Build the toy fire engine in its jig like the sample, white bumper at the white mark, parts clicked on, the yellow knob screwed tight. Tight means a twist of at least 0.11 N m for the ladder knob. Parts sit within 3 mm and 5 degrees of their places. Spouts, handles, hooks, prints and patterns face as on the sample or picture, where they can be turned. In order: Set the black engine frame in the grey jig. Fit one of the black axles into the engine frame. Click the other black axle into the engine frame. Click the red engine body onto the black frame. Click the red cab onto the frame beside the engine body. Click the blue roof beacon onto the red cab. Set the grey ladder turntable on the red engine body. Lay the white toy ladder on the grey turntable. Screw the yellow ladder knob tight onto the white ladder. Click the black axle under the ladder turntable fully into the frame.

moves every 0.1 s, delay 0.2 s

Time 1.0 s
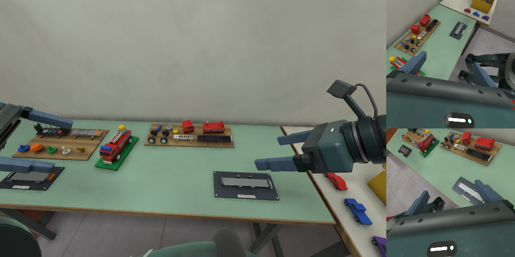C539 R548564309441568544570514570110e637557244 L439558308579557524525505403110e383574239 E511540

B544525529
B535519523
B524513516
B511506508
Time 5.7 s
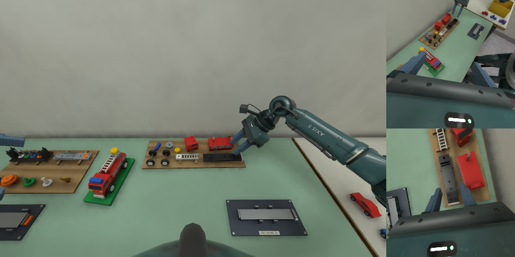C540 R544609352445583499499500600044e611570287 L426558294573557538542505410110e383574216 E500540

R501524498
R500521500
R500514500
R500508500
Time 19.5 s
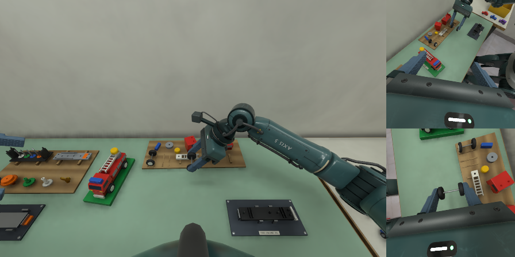C540 R508599326440580500499500600057e603576290 L426558294573557538542505410110e383574216 E500540

R544502466
R544505466
R544509467500500500500
R542513468
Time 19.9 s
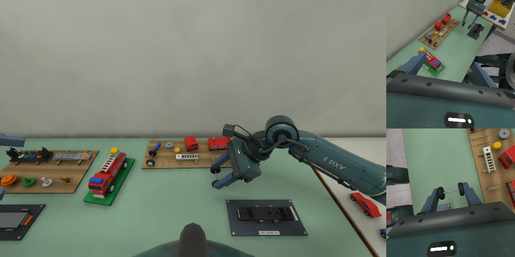C540 R526600312440580499499500600057e621572274 L426558294573557538542505410110e383574216 E500540

R538517470
R530519477
R523520483
R514516490500500499500
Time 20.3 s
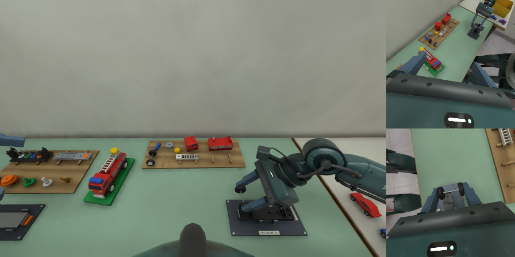C540 R542606300440580500499500600057e635563255 L426558294573557538542505410110e383574216 E500540

R507510495
R502505498
hold
hold
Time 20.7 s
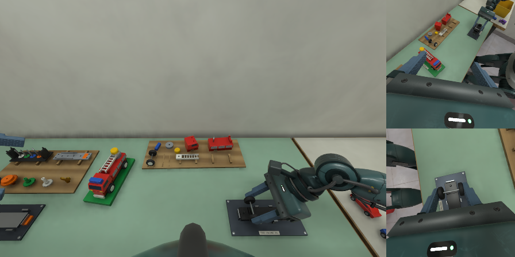C540 R546611298441580500499500600057e637560251 L426558294573557538542505410110e383574216 E500540

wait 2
R501500500499501501500
R501501500499501502500
R501504500
R500506500
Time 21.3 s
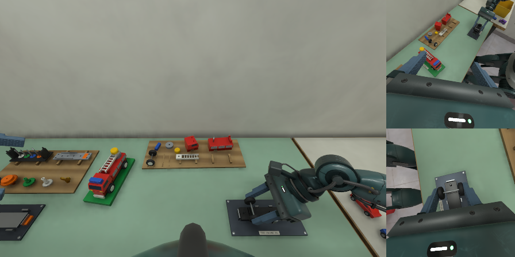C540 R546611297440580499500501600057e637559250 L426558294573557538542505410110e383574216 E500540

R500509500
R500511500
R500510500
R500507500
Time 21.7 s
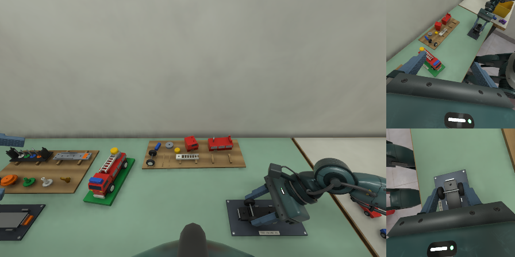C540 R546615298439579499500501600057e637561250 L426558294573557538542505410110e383574216 E500540

hold
R501502500
hold
hold
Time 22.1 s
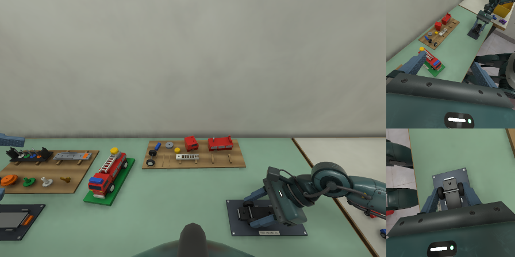C540 R546616298439579500500500600057e636561250 L426558294573557538542505410110e383574216 E500540

R501501500500500499512
hold
R500500500500500500500
hold
hold
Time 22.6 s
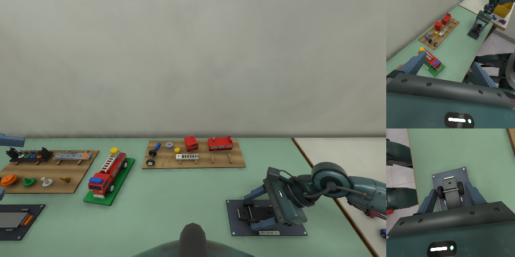C540 R546617298439580500500500600069e636561250 L426558294573557538542505410110e383574216 E500540

hold
R500496500
R500492500
R499484501
R498478502
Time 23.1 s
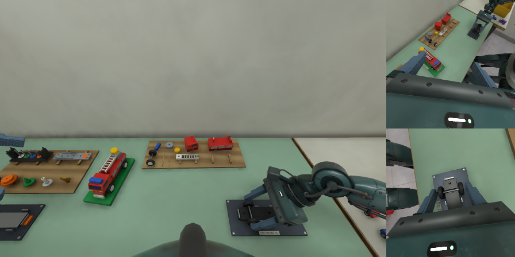C540 R546615297439579500500500600069e637561250 L426558294573557538542505410110e383574216 E500540

R492475505
R483476510500500500505
R471481518
R463487523
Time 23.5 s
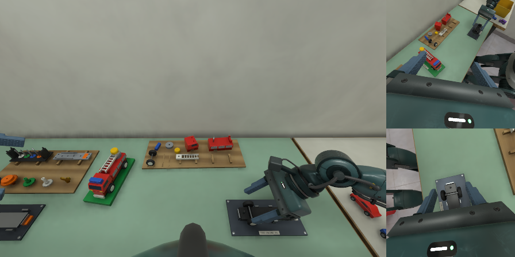C540 R543605300439580500500500600073e635561254 L426558294573557538542505410110e383574216 E500540

R456492527
R453495530
R451497531
R450498531500500501500
